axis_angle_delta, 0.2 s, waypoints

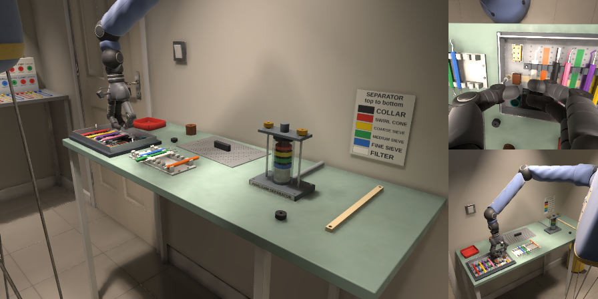R 734 -105 921, -8 -11 -99, 59 79 -14, 11, tips 0 -18 158, 15 16 160, -15 16 160. Base. Camera -481 -652 1267, 94 12 -32, 13 -99 0

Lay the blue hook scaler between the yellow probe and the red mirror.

position: -3.7 -4.8 0.2; rotation: -0.71 0.71 0.00 3.5; gripper: 1.2; thumb: 0.0 0.0 0.0; index: 0.0 0.0 0.0; middle: 0.0 0.0 0.0
base: 0.0 0.0 0.0
